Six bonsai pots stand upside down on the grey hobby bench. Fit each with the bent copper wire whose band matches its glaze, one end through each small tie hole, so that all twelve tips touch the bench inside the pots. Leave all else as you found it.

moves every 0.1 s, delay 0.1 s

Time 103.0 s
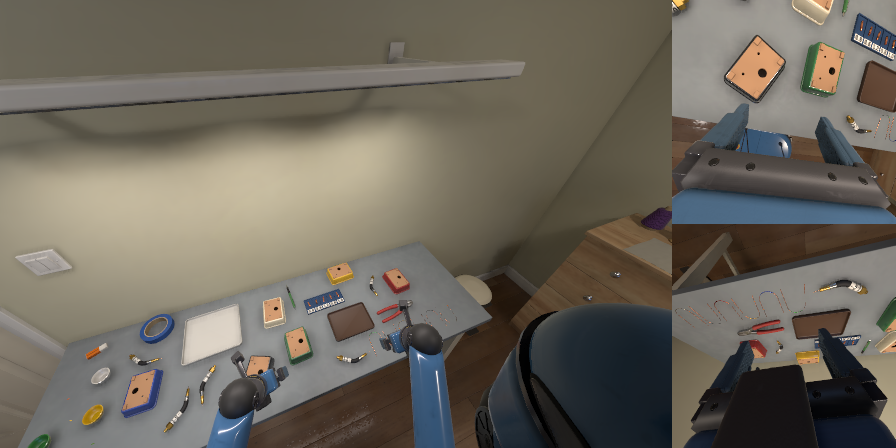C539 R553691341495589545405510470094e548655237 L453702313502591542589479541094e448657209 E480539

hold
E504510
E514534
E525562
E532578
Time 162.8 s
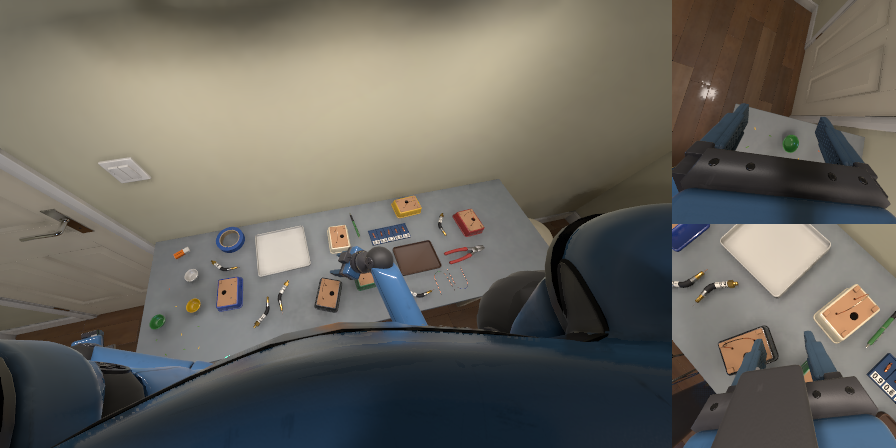C560 R506697330456585529540490591056e560649241 L338685253443582509472471592094e449651236 E489560

R540492546510517489500
R548494538510516490500
R555497528509515491500
R559498520507515493500
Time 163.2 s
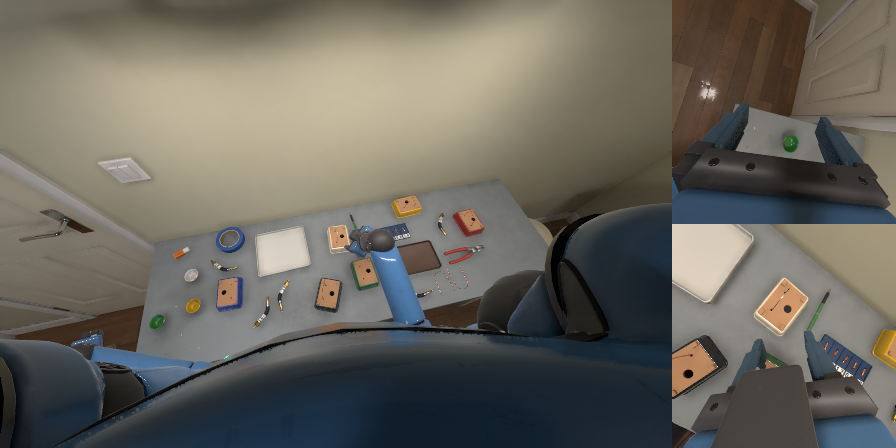C560 R524694350479585548558471577056e557650244 L338685253443582509472471592094e449651236 E489560

R561499513505514495500
R561500509503513495500
R561500503501513495500
R561500499499513496500
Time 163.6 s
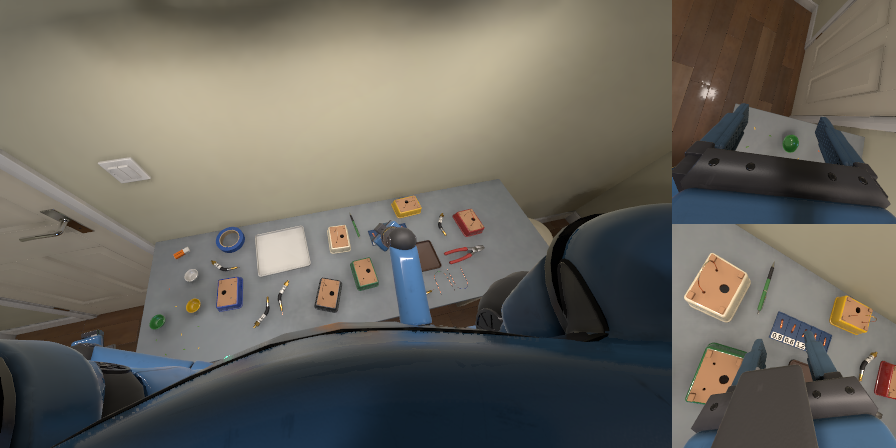C560 R550694355496583555569462562056e554650243 L338685253443582509472471592094e449651236 E489560

R561500495495513497500
R561500491491513497500
R559503484485514497500
R556506477478514497500
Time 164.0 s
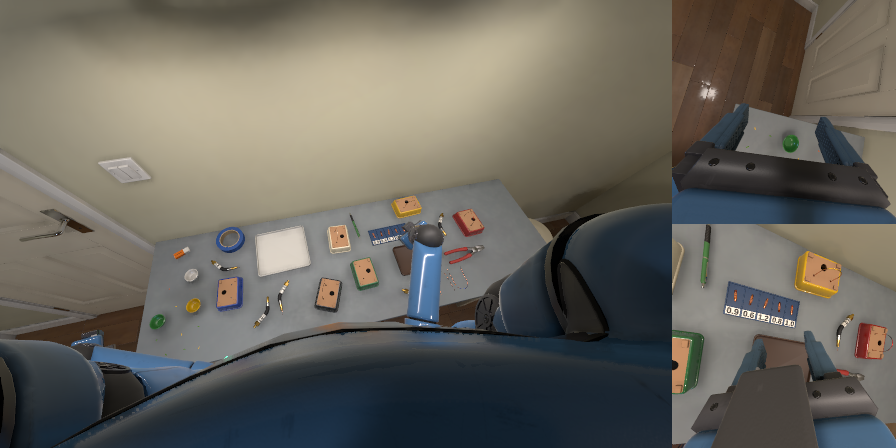C560 R577694352510588546579465551056e552651250 L338685253443582509472471592094e449651236 E489560

R548509469473514497500
R539512464471513497500
R529515463470513497500
R522517464469512496500
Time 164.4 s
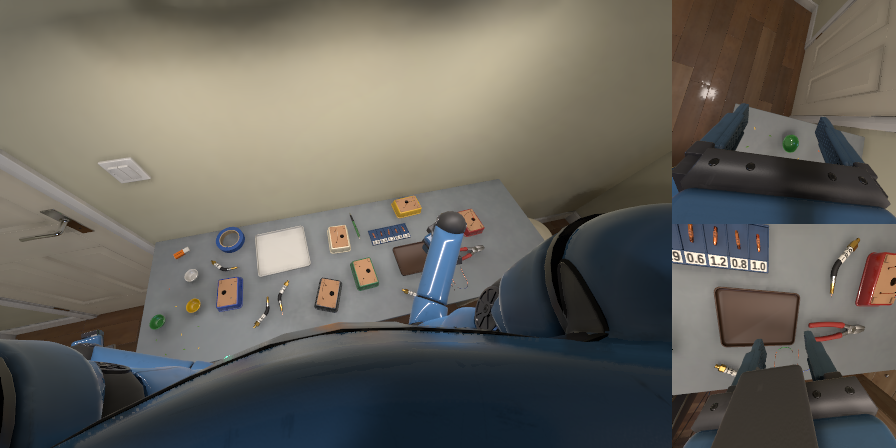C560 R596698338519598506587480545056e556651263 L338685253443582509472471592094e449651236 E489560

R518520466468512496500
R516522469468511497500
R514523474471510497500
R512523479474509497500
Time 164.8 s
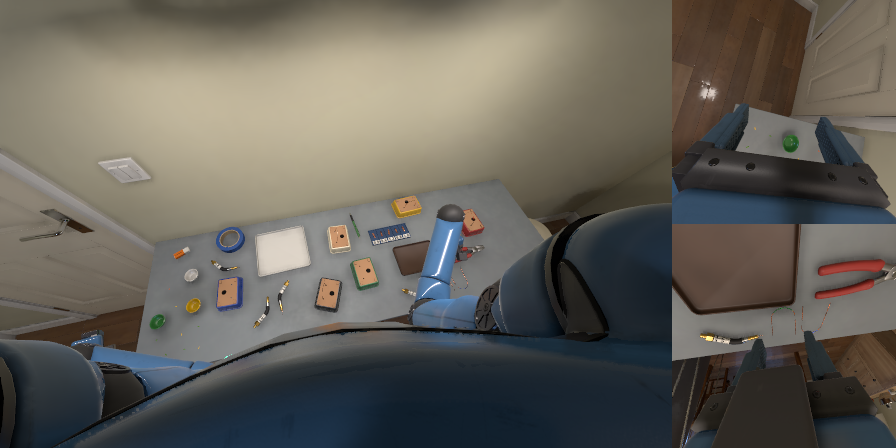C560 R605707324521588458594494534056e563648277 L338685253443582509472471592094e449651236 E489560

R510523484478507497500
R506523491484505498500
R503519496491503499500
R500513498
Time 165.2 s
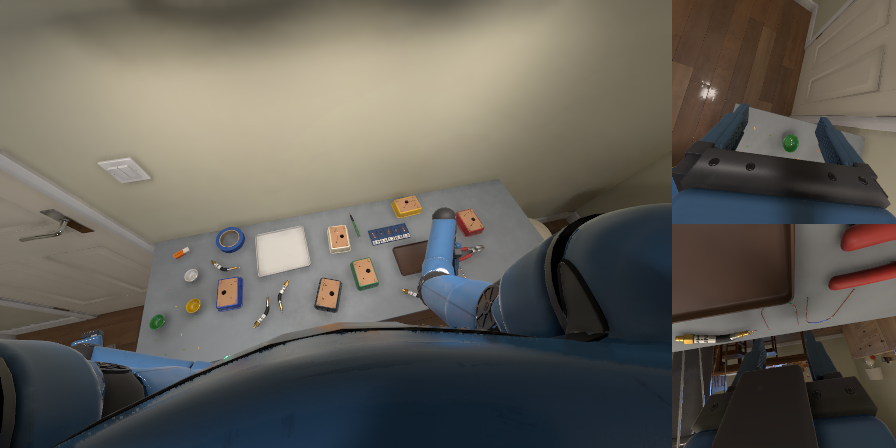C560 R608717319518571432597500526056e569643292 L338685253443582509472471592094e449651236 E489560

R499508499
R499505499
hold
hold
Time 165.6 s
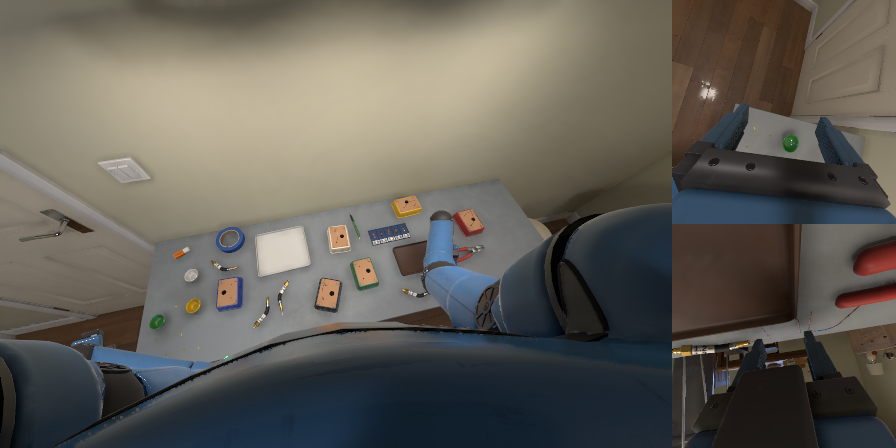C560 R608721318518570431597500525056e570642293 L338685253443582509472471592094e449651236 E489560

hold
hold
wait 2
R500504500
R499507500
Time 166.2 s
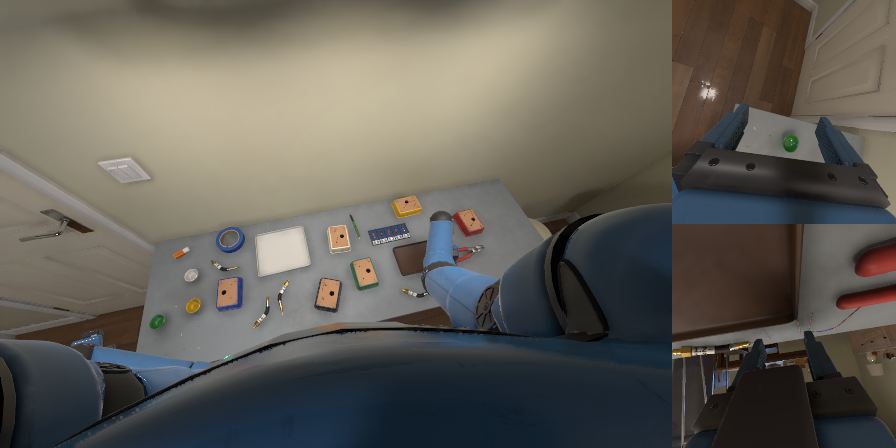C560 R608721318518571432597500525056e570642294 L338685253443582509472471592094e449651236 E489560

R499507501
R500505501
R501503501
R500502500
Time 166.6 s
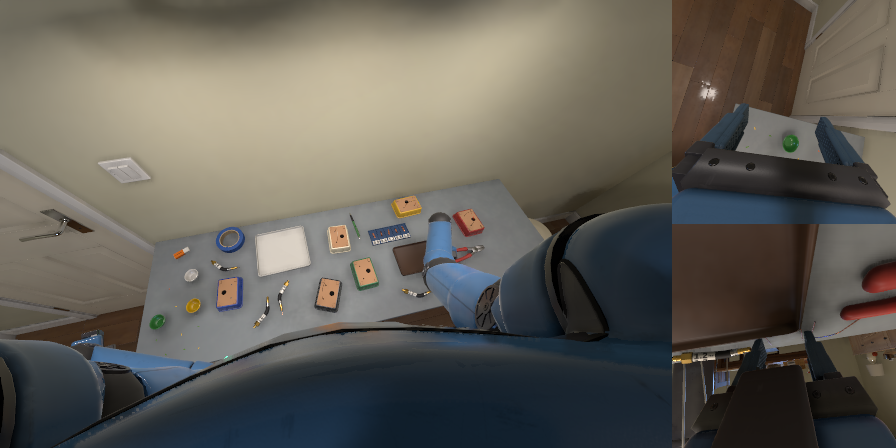C560 R608724318518571431597500525056e571641296 L338685253443582509472471592094e449651236 E489560

hold
hold
hold
R500501500500500500493
hold
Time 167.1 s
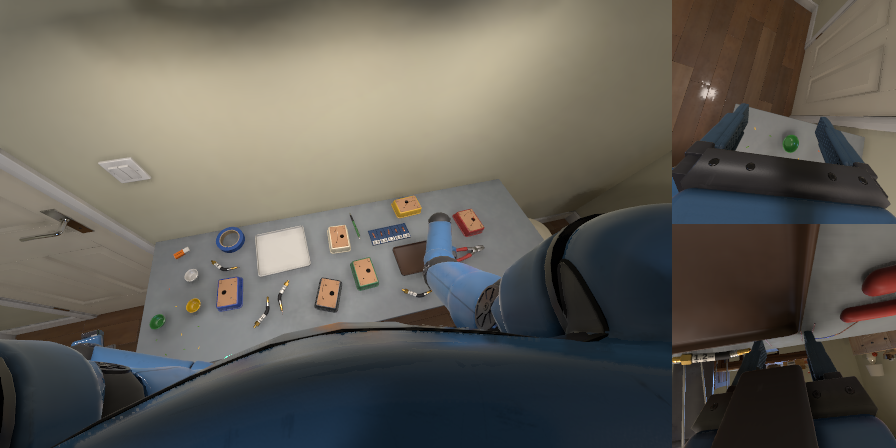C560 R608724319518570431597500525056e571641296 L338685253443582509472471592094e449651236 E489560

hold
hold
hold
hold
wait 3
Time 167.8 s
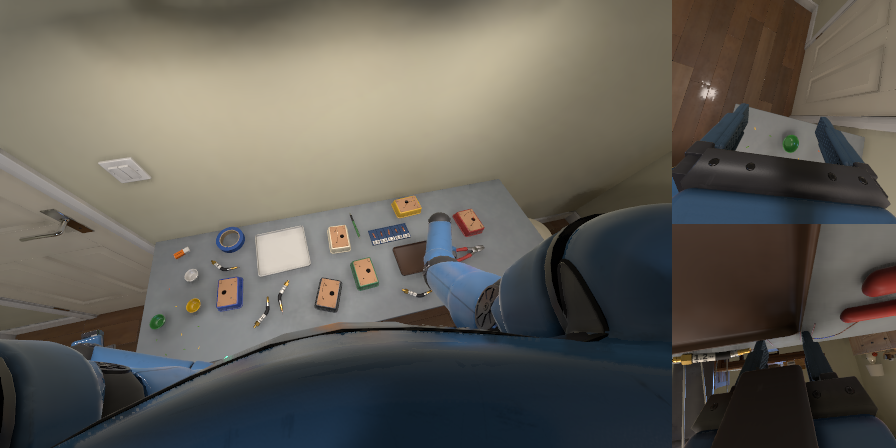C560 R608724319518571431597500525049e571641296 L338685253443582509472471592094e449651236 E489560

hold
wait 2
R501493499
R501483500501500500500
R500473501504498501500
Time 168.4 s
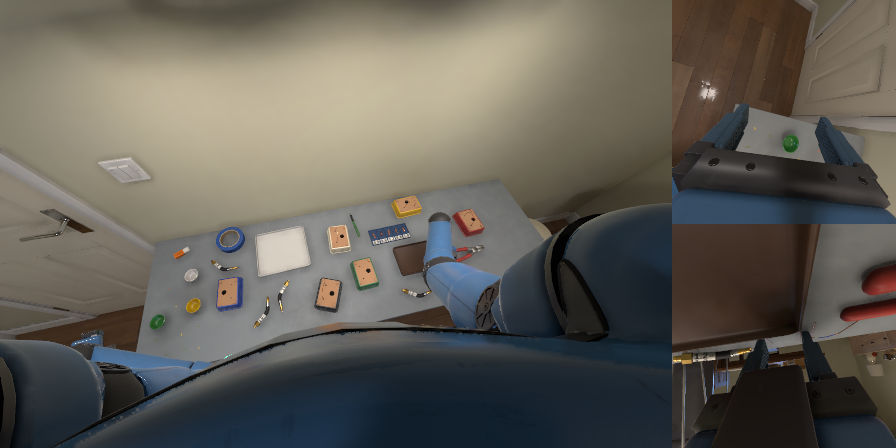C560 R608722318518571432597500525049e569642293 L338685253443582509472471592094e449651236 E489560

R498466502507496502500
R495467506513493504500
R493472511519489506500
R491477516523486506500
